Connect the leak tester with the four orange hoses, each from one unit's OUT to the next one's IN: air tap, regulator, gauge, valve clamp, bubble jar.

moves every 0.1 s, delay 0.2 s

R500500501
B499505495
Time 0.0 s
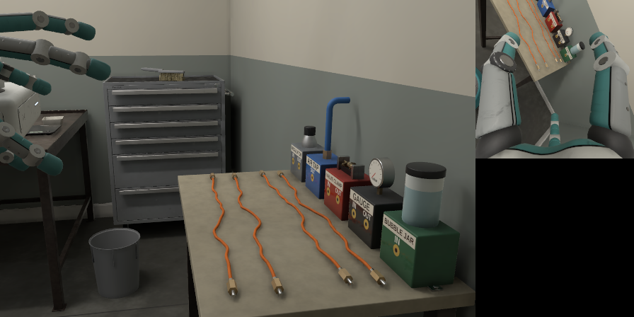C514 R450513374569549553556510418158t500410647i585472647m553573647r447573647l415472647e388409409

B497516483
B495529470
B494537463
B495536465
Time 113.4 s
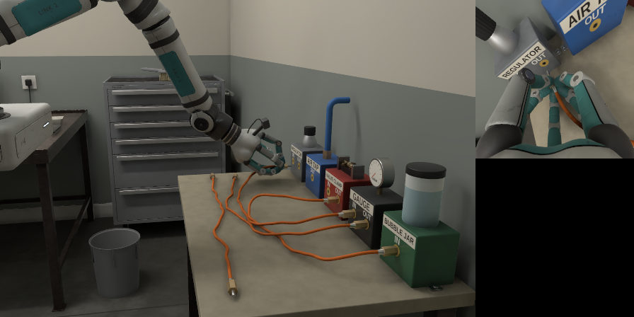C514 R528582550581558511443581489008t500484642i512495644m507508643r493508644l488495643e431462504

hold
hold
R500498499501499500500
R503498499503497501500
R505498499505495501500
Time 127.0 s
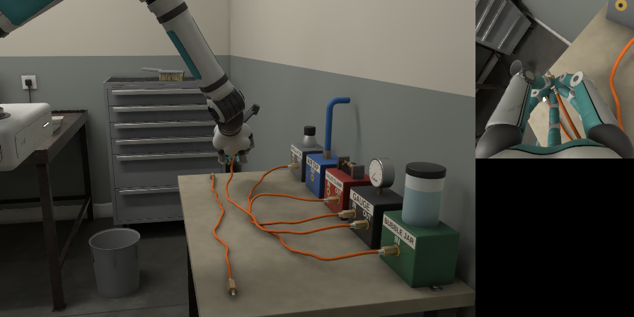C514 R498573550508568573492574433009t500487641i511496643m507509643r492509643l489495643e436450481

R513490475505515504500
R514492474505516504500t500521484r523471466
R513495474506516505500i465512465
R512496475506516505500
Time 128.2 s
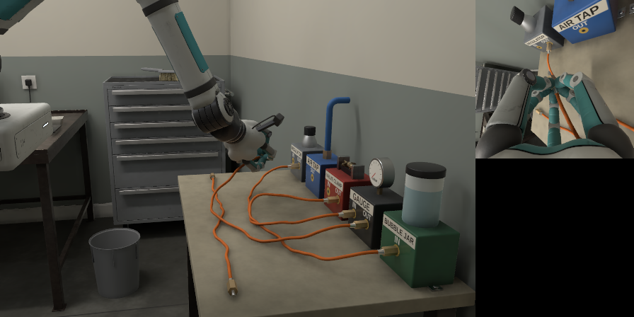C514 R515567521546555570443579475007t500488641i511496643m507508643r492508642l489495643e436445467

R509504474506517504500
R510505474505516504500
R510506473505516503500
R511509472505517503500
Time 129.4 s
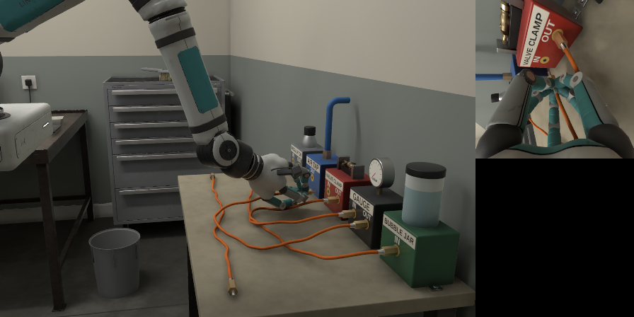C514 R538582495574551544435570529007t500488641i511496643m507508643r492508642l489495643e447458462

hold
hold
hold
R501499500500501499500
R503498500
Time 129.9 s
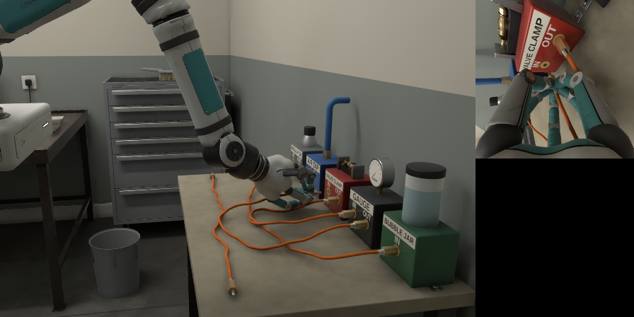C514 R540582495574551544435570529007t500488641i511496643m507508643r492508642l489495643e448459462

R504498501501500499500
R505498500501500498500
R505499500
R505499500
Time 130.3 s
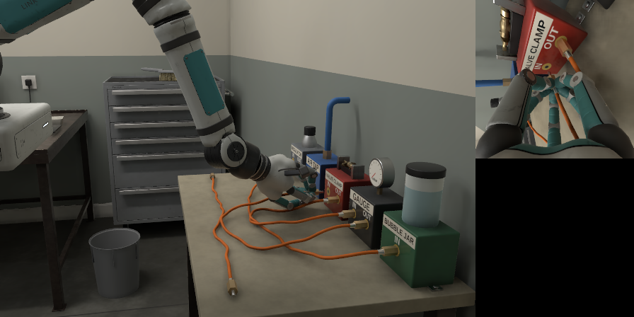C514 R541582496575549544436571530007t500488641i511496643m507508643r492508642l489495643e448460463

R506499500
R506499500
R506498501
R505498501
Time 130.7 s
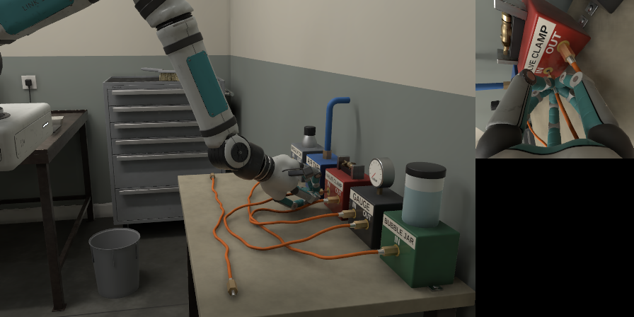C514 R544582496576549543437571530007t500488641i511496643m507508643r492508642l489495643e449461463

R505499500
R507498500
R508497500
R510497501
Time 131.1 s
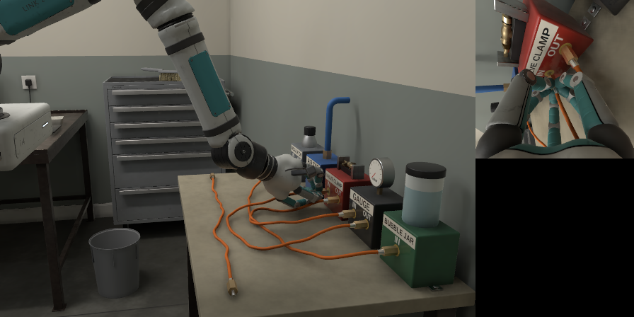C514 R545582496576549543437571530007t500488641i511496643m507508643r492508642l489495643e449462463

R510497501
R511496501
R513495501501500498500
R514495501
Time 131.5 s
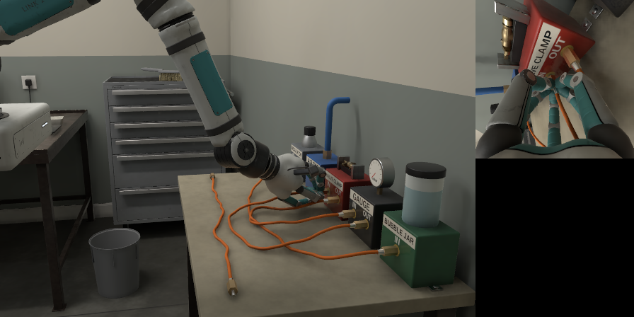C514 R546582497575550543436571530007t500489640i511497643m507509643r492509642l489495643e449462463

R516495502
R517495502
R500500499500500500500
hold
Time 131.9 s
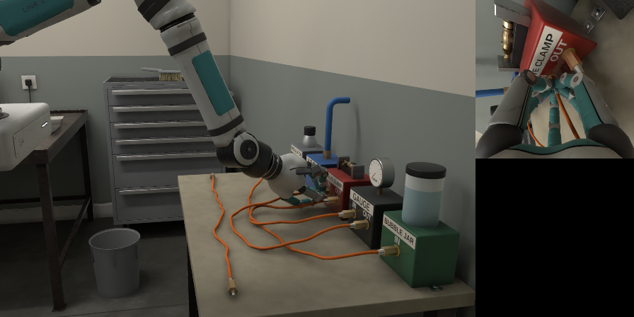C514 R548582497575550543436571530007t500489640i511497643m507509643r492509643l489496643e450463463

hold
hold
hold
hold
R501500499m477470465l535513465
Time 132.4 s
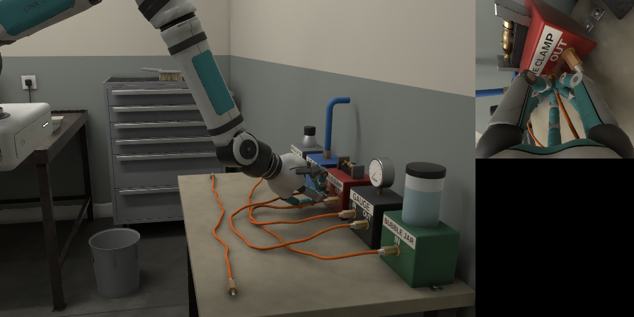C514 R547582497576550543436571530007t500489640i511497643m507509643r492509643l489496643e450462464

R500499499t500514490i471509474m481475474r519476475l529510474
R499499498t500500499i491503492m493492492r507493492l509504492
R498498498t500487505i510497502m506509502r494509502l490497502
Rt500484507i515495504m509513504r492514504l485496504
R495496496t500483506i517495504m510515504r491515504l483496504
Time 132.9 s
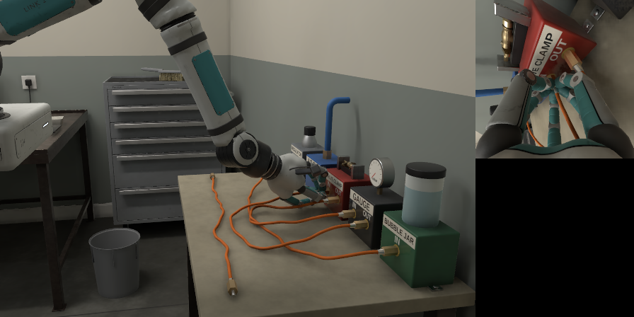C514 R547582497575550543436571530009t500487641i511496643m508509643r492509643l488495643e449462464

R489492492t500493503i517494505m508512504r495509503l490498503
R482486489i516496504m505509502r498502501l497499501
R473478490500496501500t500502500i513497503l501500500
R467471496499492503500i506499501
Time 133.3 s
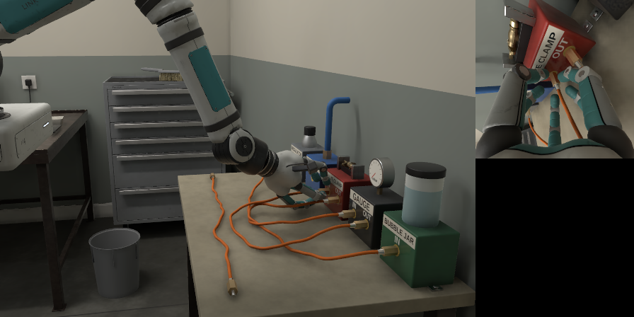C514 R545579495575550543436571530042t500471647i525491646m517524647r484523647l473492647e448460463

R464473509496486505500i496501499m501500500
R464481521493480507500i493502499m500499500
R468489527488478508500i493502499m499498499
R472494529483478507500i496501499m497496499
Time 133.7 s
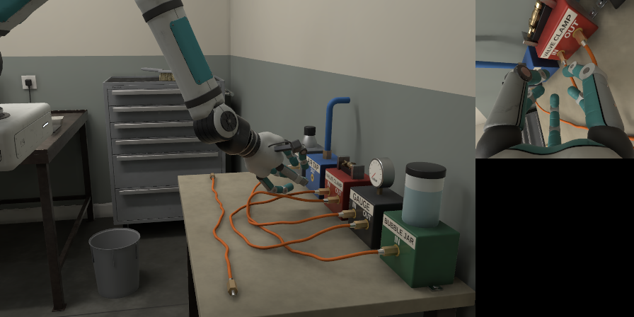C514 R530569496566555551429569516043t500473647i531490648m519527648r484522647l474491647e439447460

R475496529480478504500m497496499
R476497528479479502500
R476498528480478500500m499498500
R476498529482476499500
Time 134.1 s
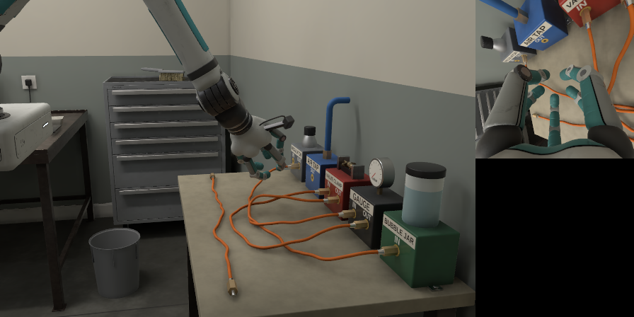C514 R518567508544573552426562475039t500473647i526492647m517523647r484522647l474492647e431440464

R475499529485474499500
R475498530488473501500
R476498529490473504500
R477498528490473506500
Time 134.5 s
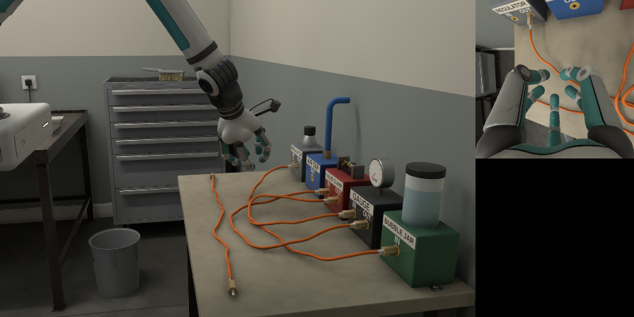C514 R507567521528585545443552437039t500473647i526492647m516522647r484522647l474492647e426437471

R476499527488473506500
R477499527486473505500
R477499528484475503500
R476501528483477501500
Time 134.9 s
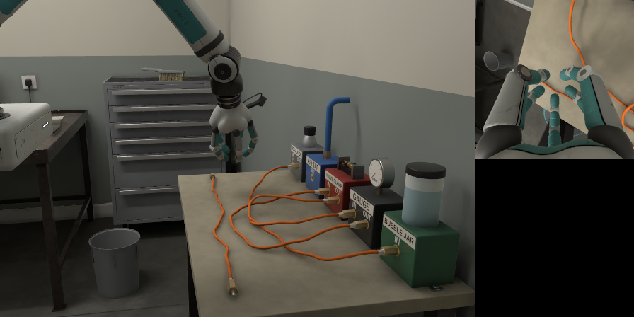C514 R496567533505593536471536411039t500473647i526492647m516522647r484522647l474492647e425438478

R477504527484479498500
R479507523487483497500
R485509516491488497500
R491510510494492498500
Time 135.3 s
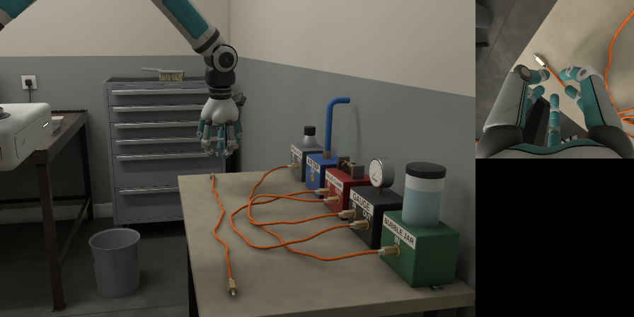C514 R486569545498599513502513401039t500473647i526492647m516522647r484522647l474492647e423441489

R495509504
R498504501499499500500
hold
R499499499
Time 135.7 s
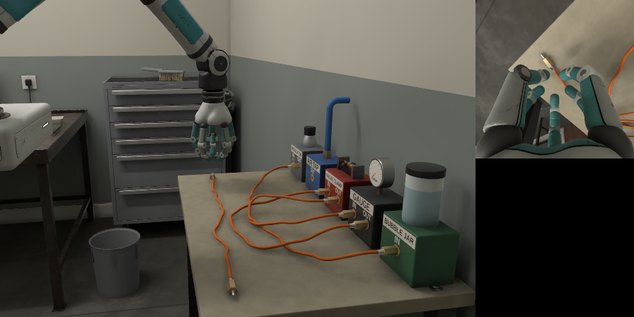C514 R482573549499600505512505401038t500473647i526492647m516522647r484522647l474492647e422445495

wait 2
R499501501
R498503502500501500500
R497504504
R497505505500501499500
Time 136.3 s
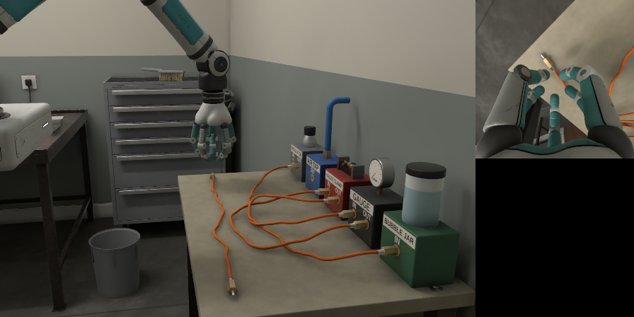C514 R482573549499600504512504401038t500473647i526492647m516522647r484522647l474492647e422445496

R497512507
R498519508
R499522506
R499521503500500500500
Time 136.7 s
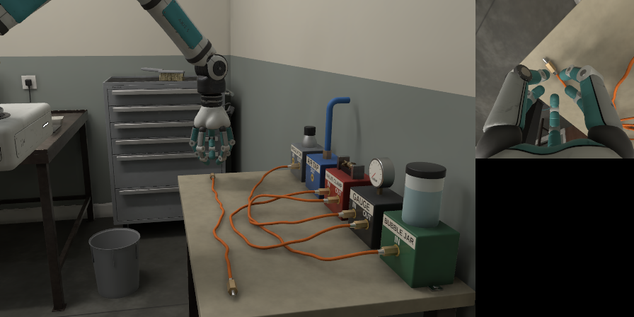C514 R481577552500600504511504401038t500473647i526492647m516522647r484522647l474492647e423447498

R499516501
R499510500
R499505499
R499503499
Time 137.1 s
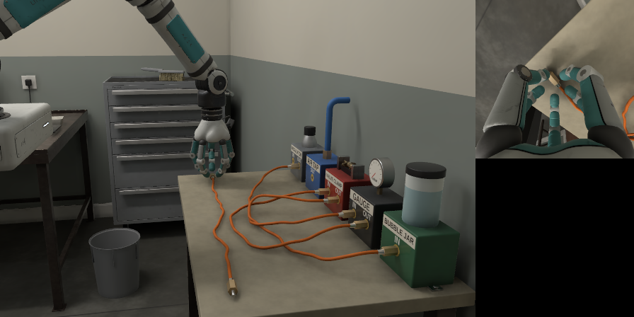C514 R481586554500600504511504401038t500473647i526492647m516522647r484522647l474492647e426453502

R499503499
R499503499
Rt500500499
R500500499
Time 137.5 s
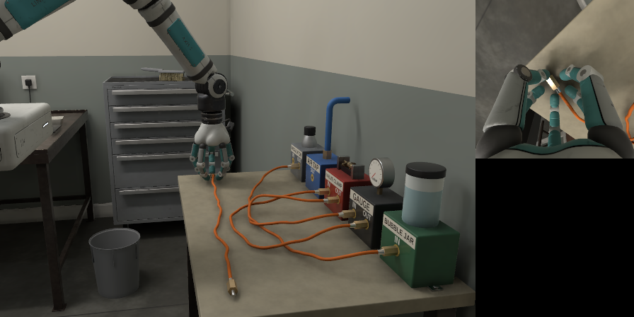C514 R481588554500600504511504401039t500473647i526492647m516522647r484522647l474492647e426454502

hold
hold
hold
Rt500499501i497501500m498497500r502497500l503501500
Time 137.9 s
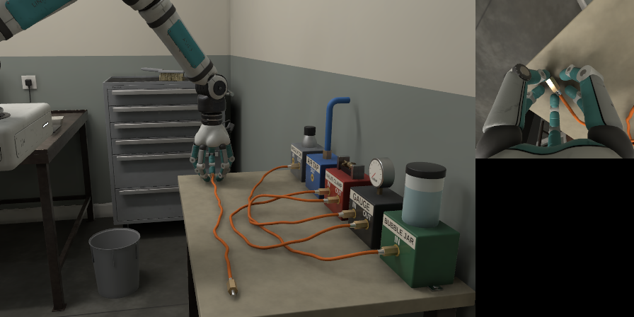C514 R481589554500600504511504401039t500473646i526492647m516522647r484522647l474492647e427455503

Ri495502500m497496500r503496500l505502500
R499499500m497495500r503496500
Rt500499500i495502500m496495500r503496500l505502500
Ri495502500r503496500l505502500
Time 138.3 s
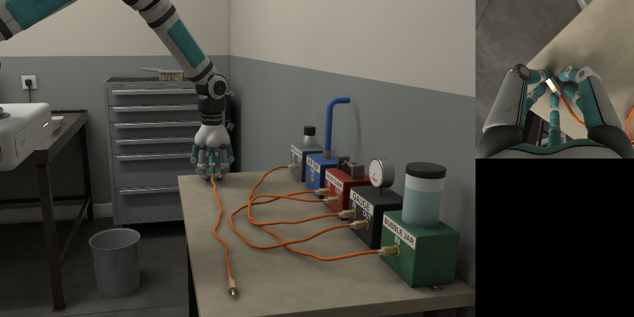C514 R481589554500600504511504401034t500473646i523493647m514519647r486520647l477493647e427455503

Rt500503499i496501498m497497498r503497498l504501498
Rt500504499i496501497m498497497r503497497l504501497
Rt500504499m498497498l503501498
Rr501498499
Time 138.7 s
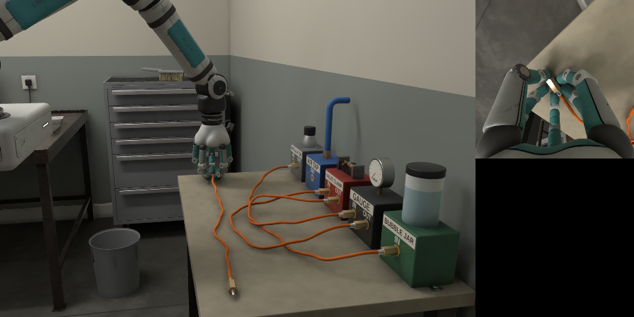C514 R481589554500600504511504401026t500474646i518494646m511515646r489515646l483494646e427455503

hold
Ri500500501
hold
hold
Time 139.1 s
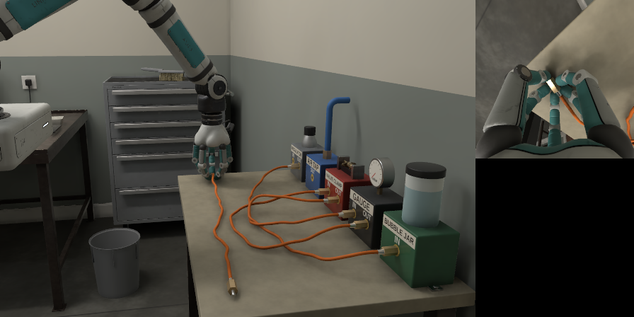C514 R481589554500600504511504401025t500475646i516495645m510514646r489515645l484495645e427455503

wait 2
R499499500
R499499499504500501500
R499497498511500501500
R500496496516500501500
R500496496517500501500
R500497496517500502500
